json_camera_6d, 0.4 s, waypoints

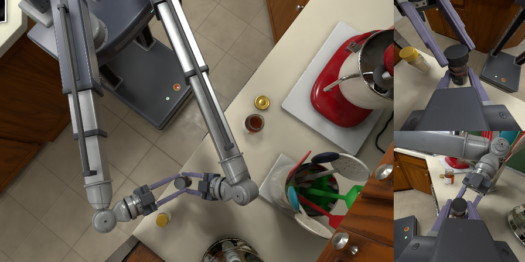R -54 166 804, 83 -33 45, 45 88 -18, 37. L -42 174 871, -73 2 68, 9 -99 12, 41. Camera 1887, 0 -16 -99
{"right": {"position": [-0.054, 0.166, 0.804], "rotation": [0.331, -0.349, -0.876, 0.446, 0.876, -0.181], "gripper": 0.037}, "left": {"position": [-0.042, 0.174, 0.871], "rotation": [-0.674, -0.147, -0.723, 0.087, -0.989, 0.120], "gripper": 0.041}}

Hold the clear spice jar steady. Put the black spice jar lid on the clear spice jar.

{"right": {"position": [-0.054, 0.168, 0.820], "rotation": [0.381, -0.391, -0.838, 0.446, 0.872, -0.204], "gripper": 0.001}, "left": {"position": [-0.040, 0.176, 0.884], "rotation": [-0.734, -0.132, -0.666, 0.084, -0.991, 0.104], "gripper": 0.032}}
